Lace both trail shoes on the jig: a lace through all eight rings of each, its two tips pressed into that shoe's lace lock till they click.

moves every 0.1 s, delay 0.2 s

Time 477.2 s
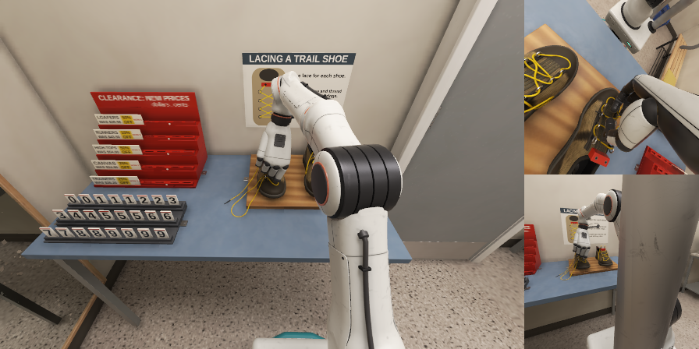C540 R511622409484588544494544410000t525552653i526584655m509562602r486558591l470556582e533553309

R500499499t499495502i499502502m500500503r500500503
R500499499t500498501m500501502
Rr500500501
hold
hold
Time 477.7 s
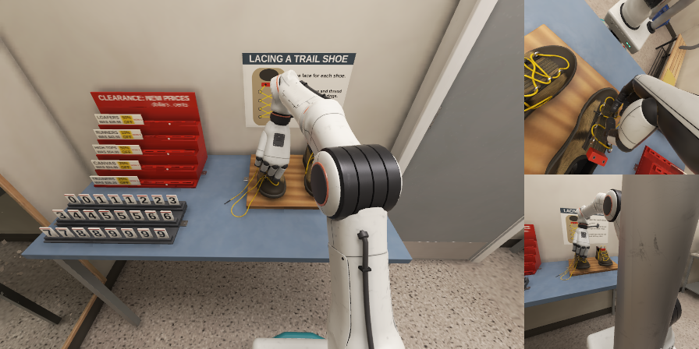C540 R511622409484588544494544410003t524549655i525585657m509562605r486557594l469556584e533553309

R512502501500493508500
R522505504500487516500
R525506505500486518500
R518507505500488514500
R509510504500493508500
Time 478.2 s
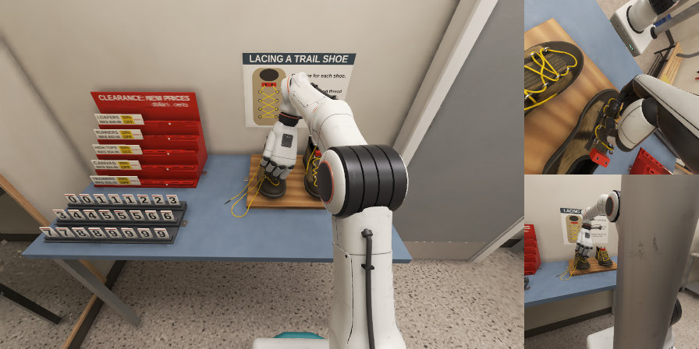C540 R516624410466585540499543410003t525549655i525585657m509562605r486557594l470556584e539554311

R501511504
R499507502500500500500i501500500
Ri500499500
R501499499
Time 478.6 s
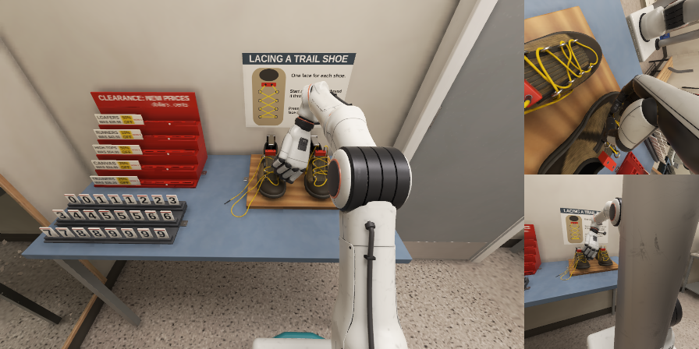C540 R518628412453581536503542409003t525549655i525585657m509562605r486557594l470556584e541557315

hold
hold
R500501498t500505500i501495500
R500502496
Ri501495500
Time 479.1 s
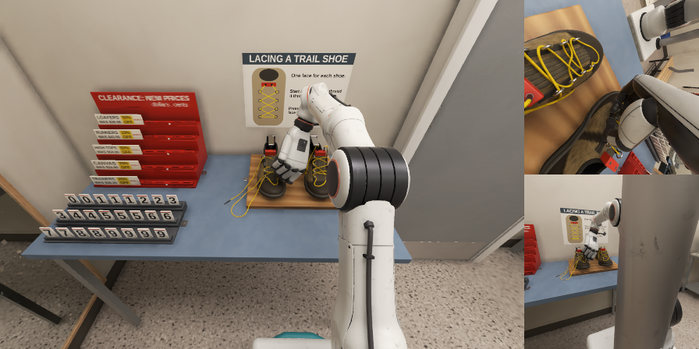C540 R518628412454581536503542409003t525549655i525585657m509562605r486557594l470556584e541557315

Rt500503500i500495500
Rt500503500i500495500
Rt500504500i500495500
Rt500504500i501495499
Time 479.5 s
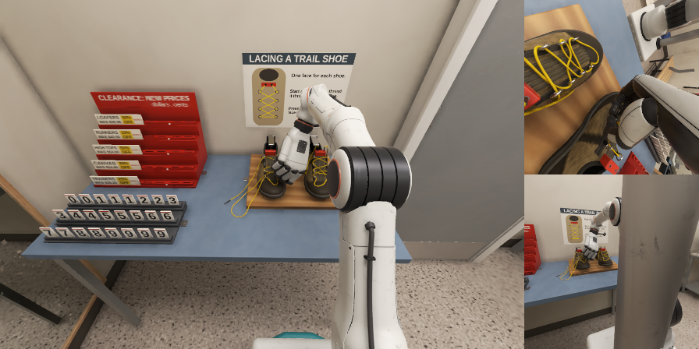C540 R518629411454581536503542409000t525554655i526578657m509562605r486557594l470556584e541556314

Rt500500499i500499499
Rt500503498i500496498m500500499r500500499l501500499
Rt501506496i501493496m500499495r500500496l501500496
Rt501509496i502491495
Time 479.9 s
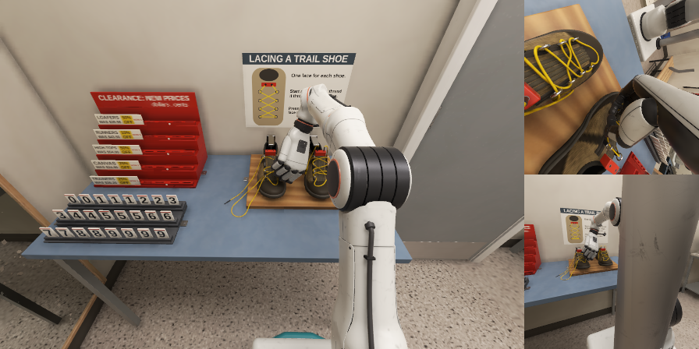C540 R518629411454581536503542409000t525557655i527575657m509562605r486557594l470556584e541556314

Rt500506497i501494497m500500495r500500496l501501496
R502499499500500498500t500503498i500497498m500500495r500500496l501501496
R506498500502500490500r500501496l500501497
R510498501504500482500m500501498
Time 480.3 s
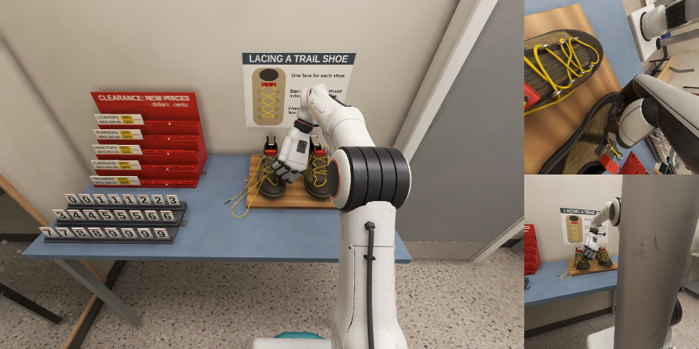C540 R518629411454581536503542409000t525557654i527574657m509562599r486557589l470556580e541556314

R511497501505500480500
R510497501505500482500
R506498500503500489500
hold
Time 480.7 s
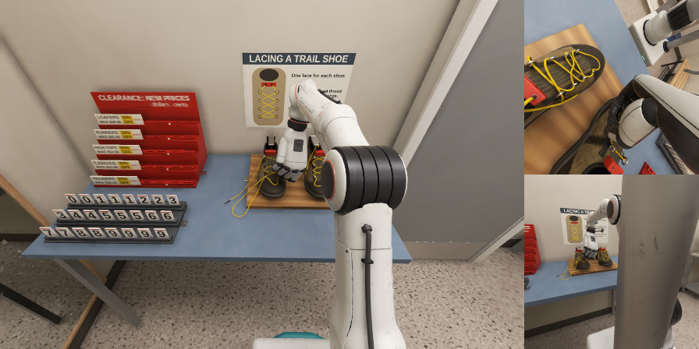C540 R523629413475587541514546412000t524557654i527574656m509562596r486558586l470557577e537554311

hold
hold
R505498489500511502500
R509497477500522505500
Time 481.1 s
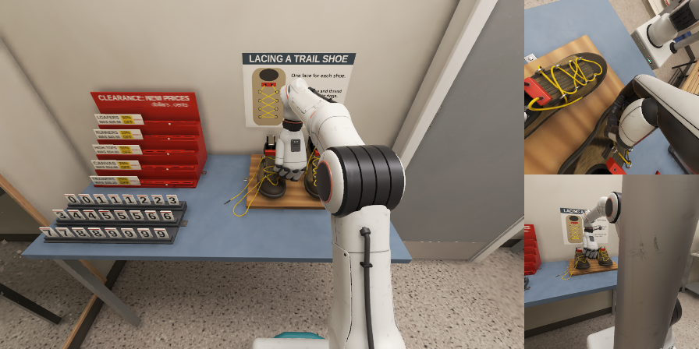C540 R524629413481588543517546413000t524557654i527574656m509562596r486558586l470557577e536554311

R513494468500530507500m500500501r500501501l500500501
R515494465499534507500
R516496465497532507500
R517500467496527506500
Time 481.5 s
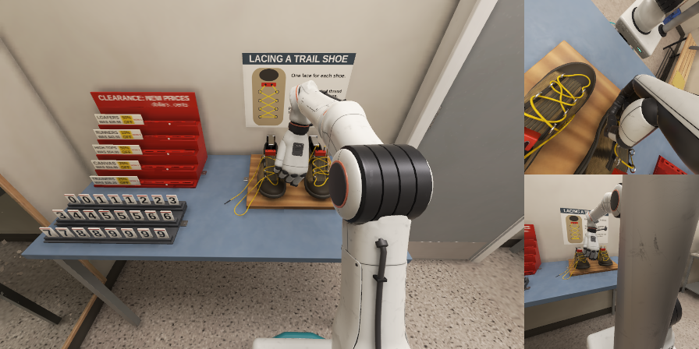C540 R529628403491587549482547413000t524557654i527574656m509562597r486558586l469557578e540546297

R520504469493521506500
R523507469491516505500
R526511470489513504500
R528513469488511504500
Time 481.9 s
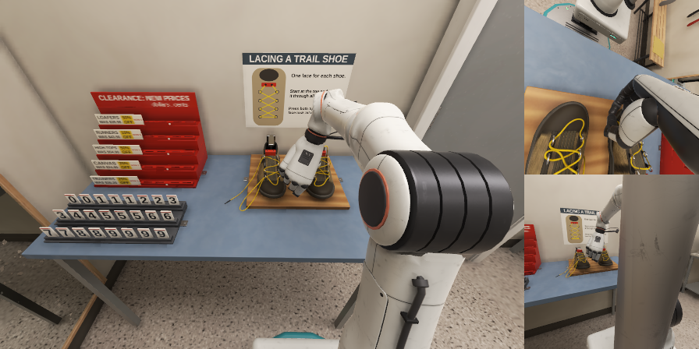C540 R537629390501590544447538424000t524557654i527574656m509562597r486559587l469557578e543542287

R528514469487510505500
R528514470487510504500
R527514472487508503500
R526515473486506502500
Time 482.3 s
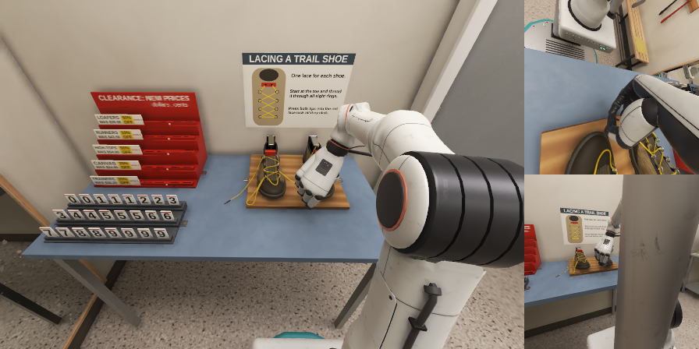C540 R549635375501596528432521430000t524557654i527574656m509562597r486559587l469557578e547542287

R524515476486503501500
R522515478487501500500
R515514485490500499500
R507514493493500499500
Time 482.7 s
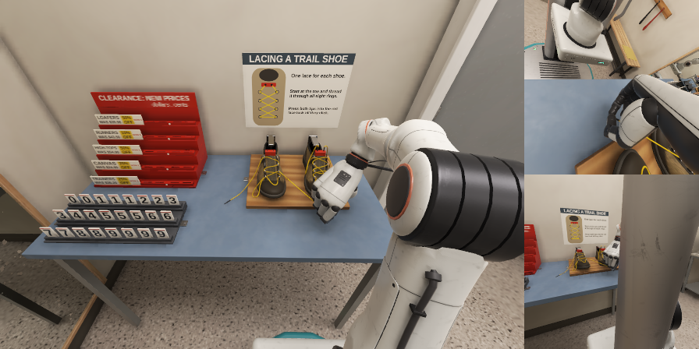C540 R560642363499600509426505433000t524557654i527574656m509562597r486559587l469557578e551544291

R499514500
R496514504498499499500
R496508503
R498502501
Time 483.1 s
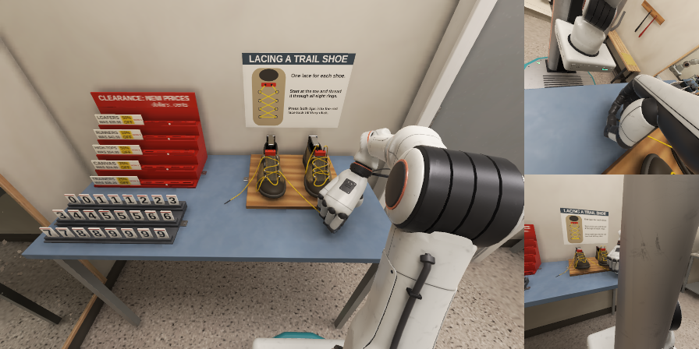C540 R563648360500600500426500433000t524557654i527574656m509562597r486559587l469557578e553546297

hold
hold
hold
hold
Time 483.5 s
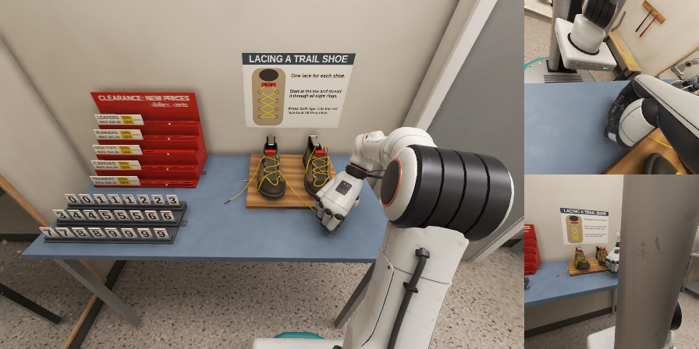C540 R562650361500600500426500432000t524557654i527574656m509562597r486559587l469557578e553547297

R500500499
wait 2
Rt500502499i500498499
Rt500501500i500499500
Rt500499500i500501500
Rt500498500i500502500
Rt500497500i500503500
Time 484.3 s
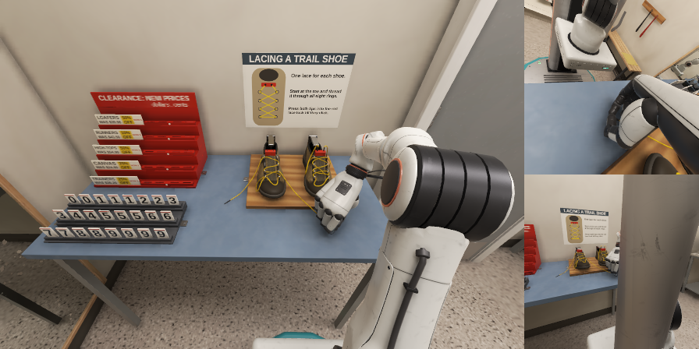C540 R562650361500600500426500432000t524557654i527574656m509562597r486559587l469557578e553547297

Rt500496500i499504500
Rt500493500i498511500m500500503r500499503l500499502
Rt500495500i498511500r500500503l501498504
Ri498510501m500500503r500500503
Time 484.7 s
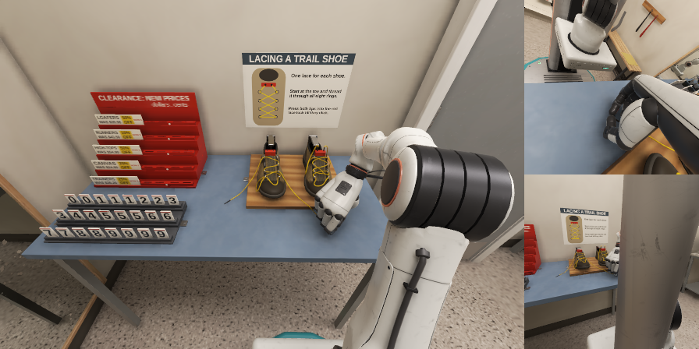C540 R562650361500600500426500432000t524552654i526580656m509562598r486558587l469557579e553547297

Rm500500503r500500503l501500502
R498497502m499500503l500500502
R495493505m499500503r499499502l500500502
R491491509i500498500m500500503r500499502
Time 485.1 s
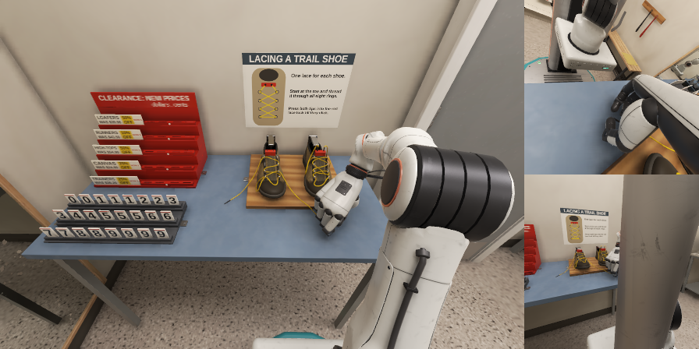C540 R561649361500600500426500432006t524549654i525589657m509562602r486558592l470556583e553547297

R486491514i500496500
R487495513r500500501
R494498507i500497500
hold
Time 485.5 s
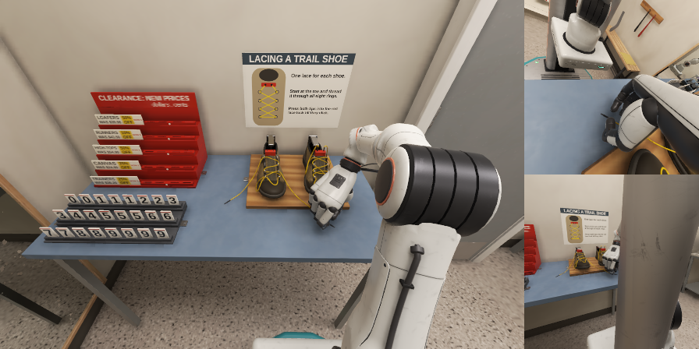C540 R557646367501600499426500432004t524549654i525587657m509562605r486557593l470555584e552548300

R500499499
hold
hold
hold
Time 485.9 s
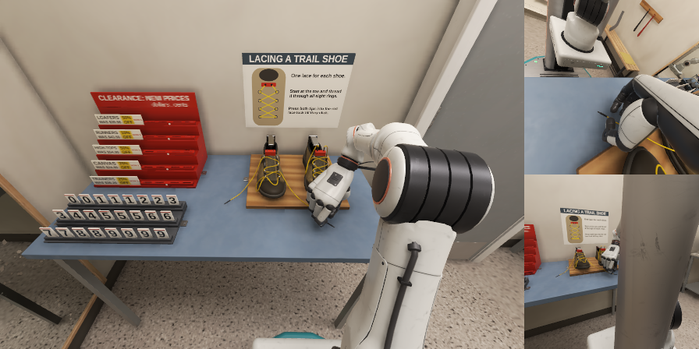C540 R556646367500600500426500432003t524549654i525585657m509562605r486557594l470555584e552548300

hold
hold
hold
hold
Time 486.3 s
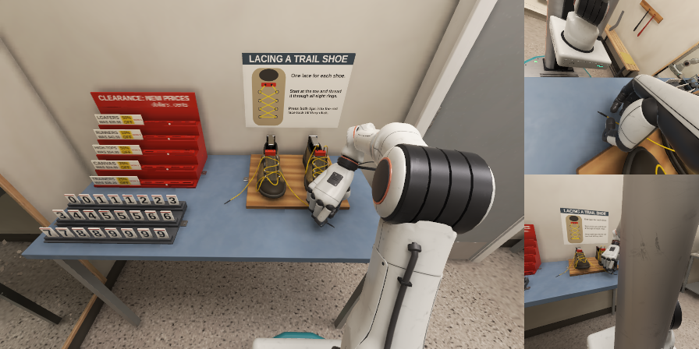C540 R556646367500600500426500432003t524549654i525585657m509562605r486557594l470555584e552548300

hold
hold
hold
hold
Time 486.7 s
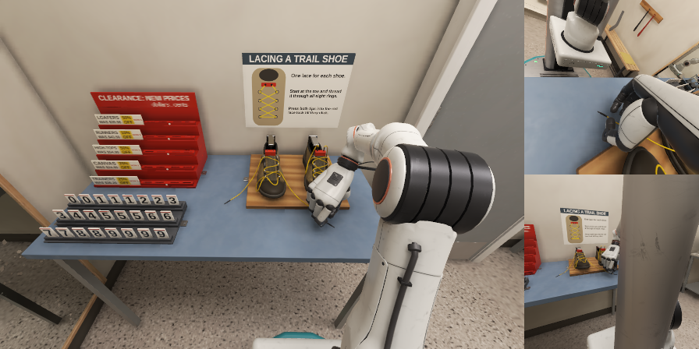C540 R556646367500600500426500432003t524549654i525585657m509562605r486557594l470555584e552548300

hold
hold
hold
hold
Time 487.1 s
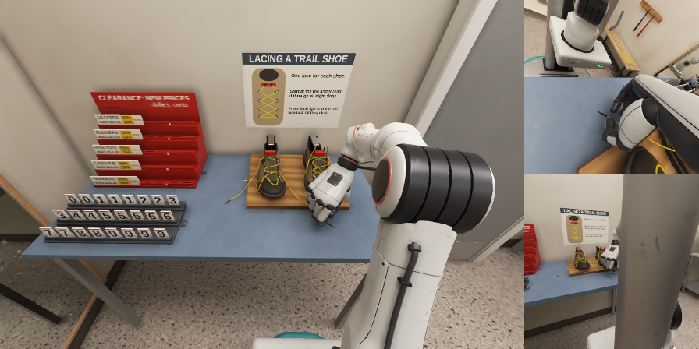C540 R556646367500600500426500432003t524549654i525585657m509562605r486557594l470555584e552548300

hold
hold
hold
hold
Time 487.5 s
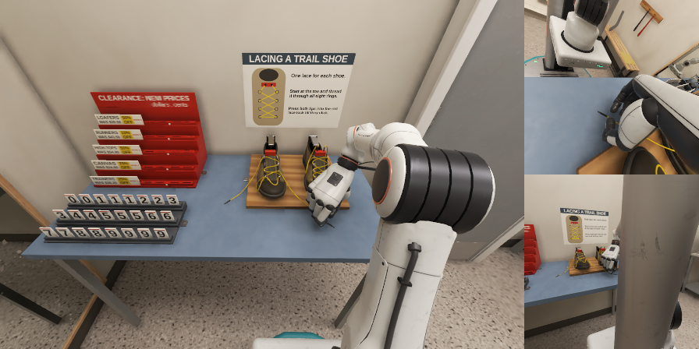C540 R556646367500600500426500432003t524549654i525585657m509562605r486557594l470555584e552548300

hold
hold
R501502497500496500500
R502504495500493500500
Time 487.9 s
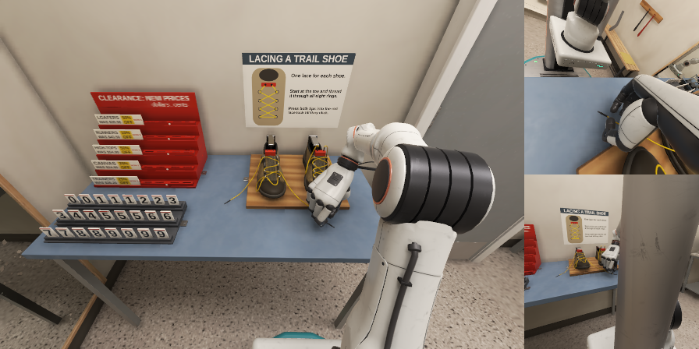C540 R556646367500600500426500432003t524549654i525585657m509562605r486557594l470555584e552548300

R501505496
R500504498500499500500
R500505499
R500506499
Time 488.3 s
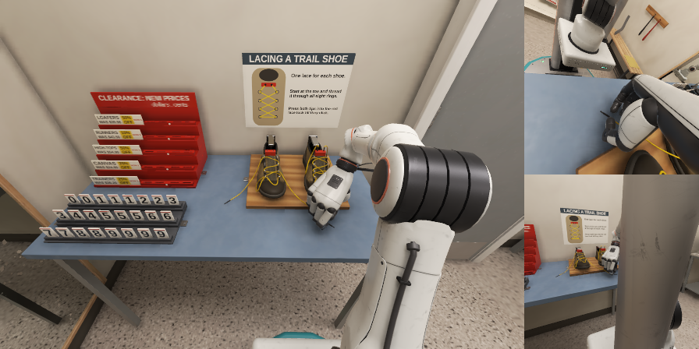C540 R557649366500600500431500428003t524549654i525585657m509562605r486557594l470555584e551548300

hold
hold
hold
hold
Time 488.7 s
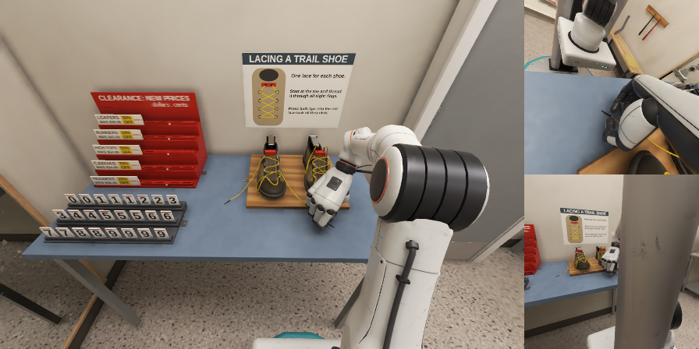C540 R556650366500600500431500428003t524549654i525585656m509562605r486557594l470555584e551549301

Ri500500501
hold
hold
hold
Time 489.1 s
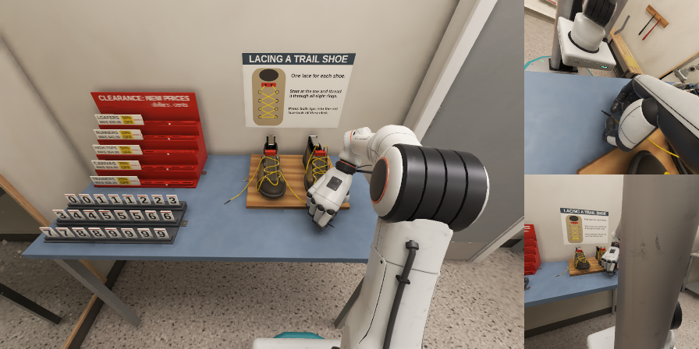C540 R556650366500600500431500428003t524549654i525585656m509562605r486557594l470555584e552549301

hold
hold
hold
hold
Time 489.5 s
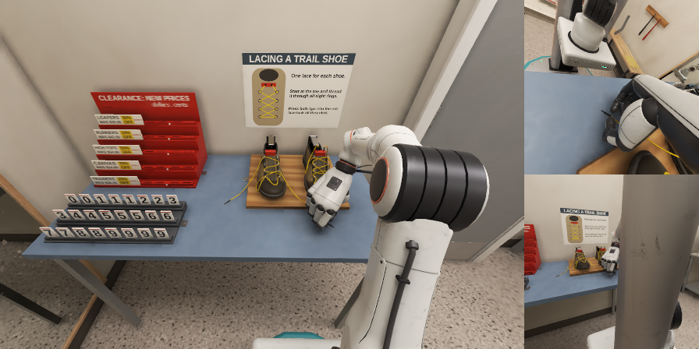C540 R556650366500600500431500428003t524549654i525585656m509562605r486557594l470555584e551549301

hold
Ri499501502
hold
hold
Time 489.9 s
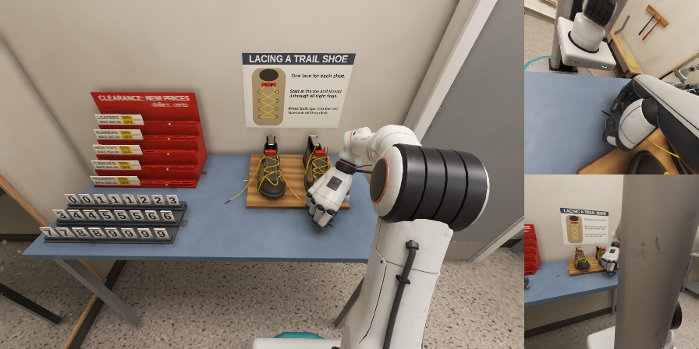C540 R556650366500600500431500428003t524549654i525585656m509562605r486557594l470555584e551548301

hold
R501502499
hold
hold
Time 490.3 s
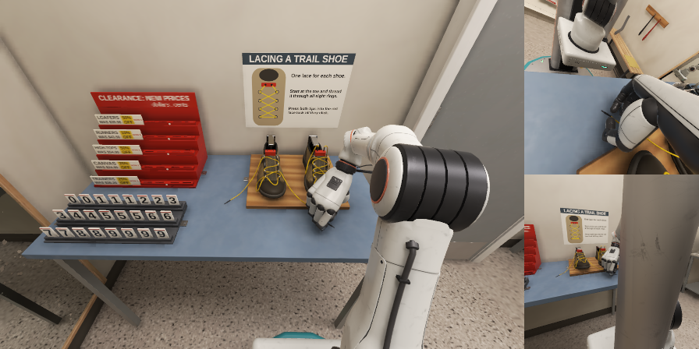C540 R556650366500600500431500428003t524549654i525585657m509562605r486557594l470555584e551549301

hold
hold
hold
hold
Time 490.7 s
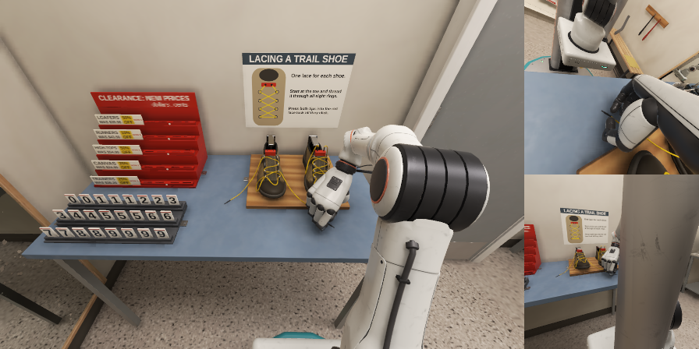C540 R556650366500600500431500428003t524549654i525585657m509562605r486557594l470555584e551548301

Ri500500501
Rt500504500i500495500
hold
Rt500504500i500495500
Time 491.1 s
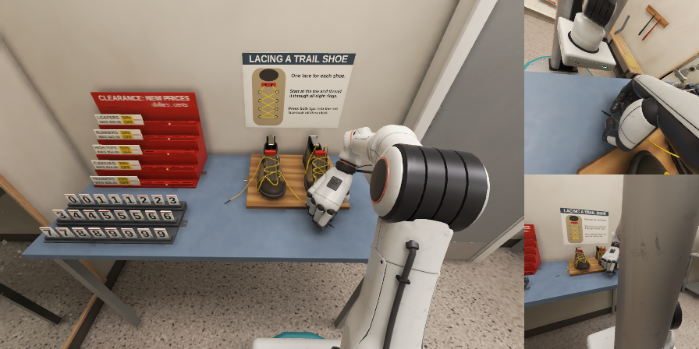C540 R556650366500600499431500428002t524550654i525584656m509562605r486557594l470555584e552548301

Rt500503501i500496501
Rt500503501i500496501
Rt500503500i500496501
Rt500504500i500497501
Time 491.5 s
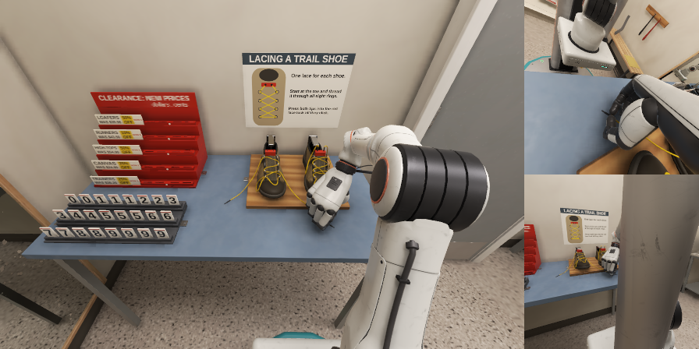C540 R556650366500600500431500428000t524554655i526577656m509562605r486557594l470555584e551548301

Rt500504500
Rt501504497i501496498m500500499r500500499
Rt502512493i503489494m500500496r500500496l501501497
Rt503519489i504482489m500499495l501501496
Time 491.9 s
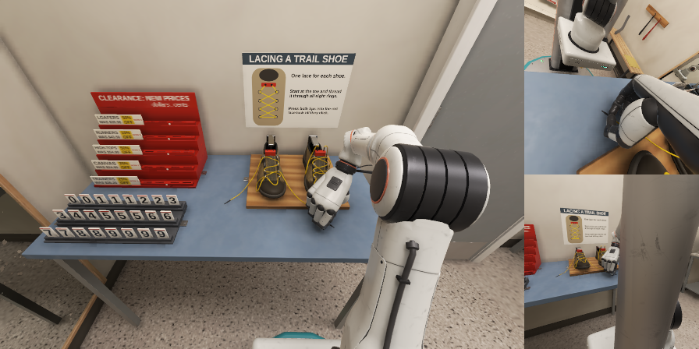C540 R556650366500600500431500428000t524557655i526575656m509562605r486557593l470555584e551548301

Ri503481489m500500495r500500496
R501498499m500500495r500500496l501501496
R500495500i504482489m500500496r500500496
R502490498t503520489i504482488m500500496r500501496l501501497
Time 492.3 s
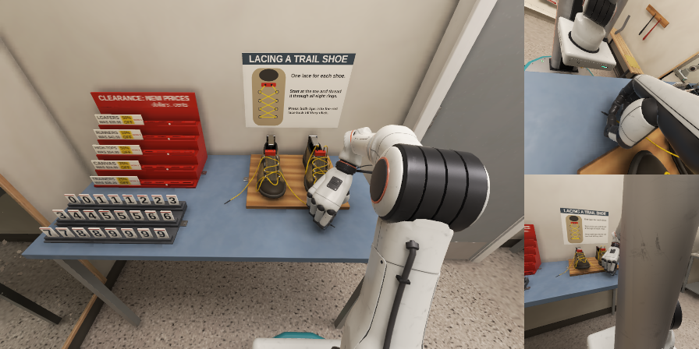C540 R557650366500600500431500428000t524557655i527574657m509562598r486557588l470557580e551548301

R504485496i504481488m500500496r500501496l500501497
R503488496m500500496r500501496l500501497
R501495498m500500496r499501496l500501497
hold
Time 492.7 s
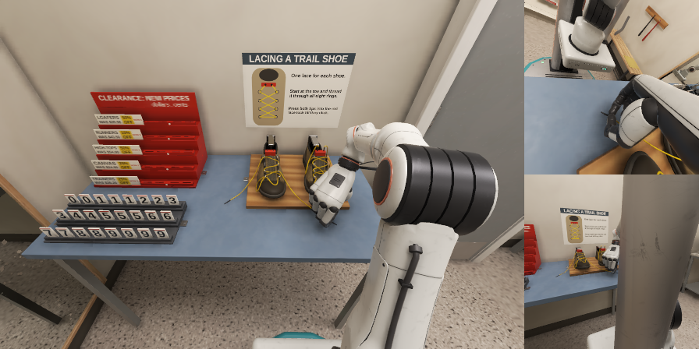C540 R558645365500600500431500428000t524557655i527574657m510562593r486558583l470558575e551547299

Rt503521488m500501497r499502498l500501498
R500499499
R507494490504500500500
R517486477509500500500m500501500r500502499
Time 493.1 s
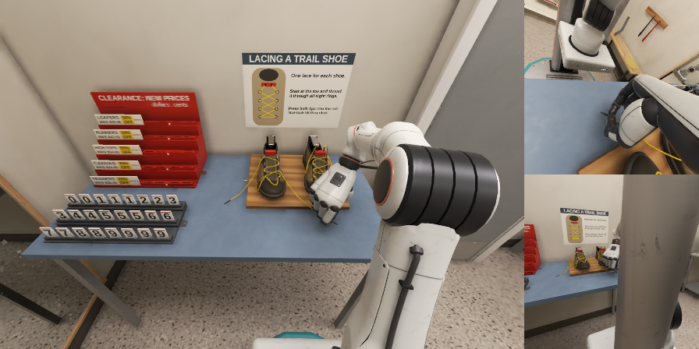C540 R558645365500600500431500428000t524557655i527574657m510563589r486560580l469559573e551547299

R527478465514500500500
R531475460516500499500
R533474457517500499500
R533474457516500499500
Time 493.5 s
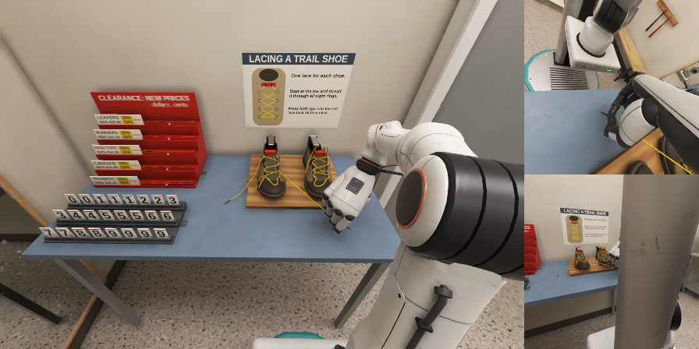C540 R568637353501598520431515429000t524557655i527575657m510564589r486561580l469559572e548539277

R530477462514500499500
R523482470511499498500
R514488483507495496500
R503492497503488493500
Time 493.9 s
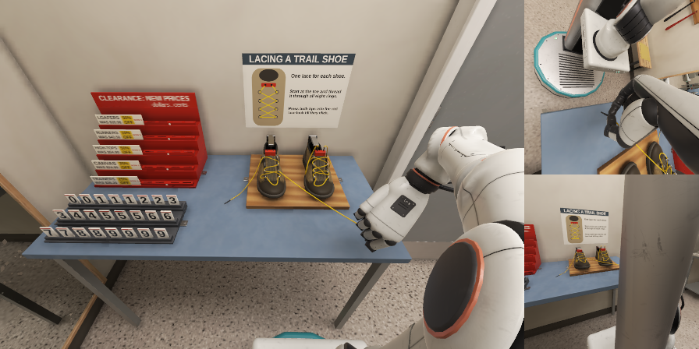C540 R581626338501591543432532434000t524557655i527575657m510564589r486561580l469559572e537537256

R492495512501479488500
R484495524500468482500
R480494530500461479500
R478494532501459478500
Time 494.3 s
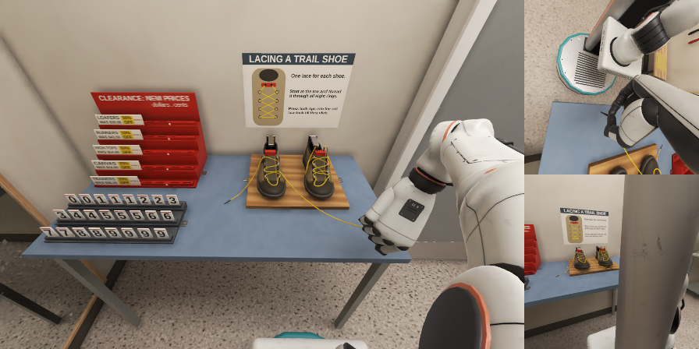C540 R579623342502588547462544419000t524557655i527575657m510564589r486561580l469559572e536537251

R478494532501458478500
R478494533499458478500
R478494535497457478500
R478494536495457478500
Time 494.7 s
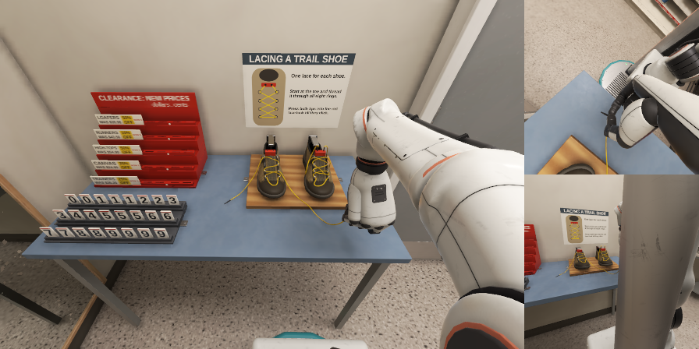C540 R569621357502588547535544417000t524557655i527575657m510564589r486561580l469559572e539537251

R479494536494458478500
R479495537493458478500
R478494537493456477500
R478494536493457478500
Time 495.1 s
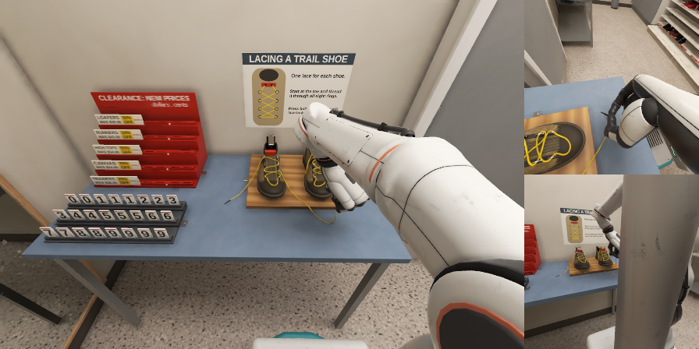C540 R559618373504592538589514457000t524558655i527575657m510564589r486561580l469559572e540537258

R478494537493456480500
R479495538492456481500
R479494538492456482500
R479493538492455484500
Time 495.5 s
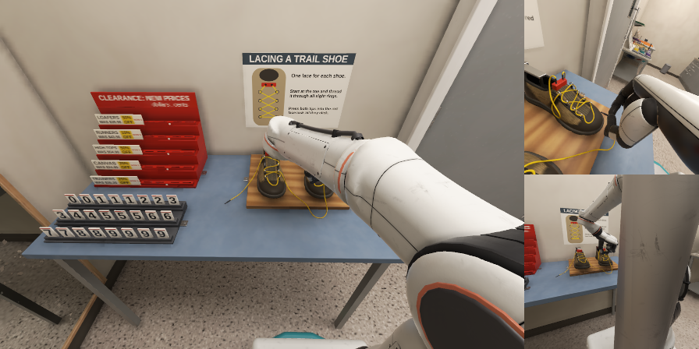C540 R549615389512595530595481524000t524558655i527575657m510564589r486561580l469559572e539537262

R479493538492455485500
R481493535492459487500
R481493530494464489500
R481492523497471491500
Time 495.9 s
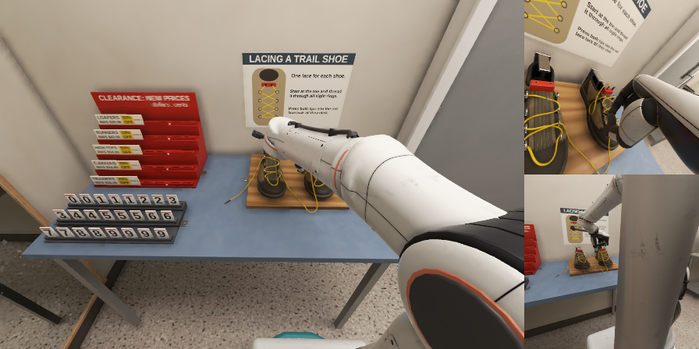C540 R539613406518595524553470580000t524558655i527575657m510564589r486561580l469559572e539537264

R479492514500480494500
R474491505503488497500
R469491499505494499500
R464490495506497499500
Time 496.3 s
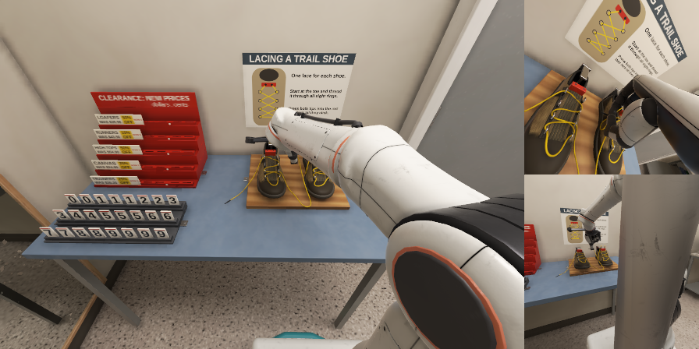C540 R528610413521594527520469593000t524558655i527575657m510564589r486561580l469559572e538537266

R464494494506498500500
R472504495506499500500
R485517497505499500500
R495531499505499500500
